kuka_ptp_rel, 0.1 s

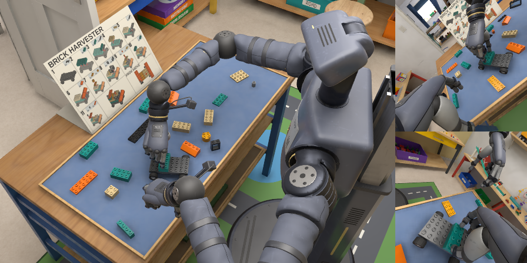R joints 80 21 -86 86 104 -61 -41, 497 47 816, -1 -1 -100, -17 99 -1, 27, tips 15 18 124, 15 76 125, 7 44 71, -10 40 63, -21 39 58. L joints 62 79 -59 136 70 -64 34, 424 245 881, 0 -1 -100, -91 42 0, 76, tips 15 -1 124, 24 -92 125, 7 -93 125, -10 -40 66, -22 -39 59. Torso joints 566. Base. Camera 191 772 1859, 17 -63 -76, -97 -25 0

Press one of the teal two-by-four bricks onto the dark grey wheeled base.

R: PTP_REL {A1 0.16, A2 -0.02, A3 0.12, A4 0.05, A5 0.07, A6 -0.16, A7 0.14}
R: GRIP(30.6)
L: GRIP(76.0)
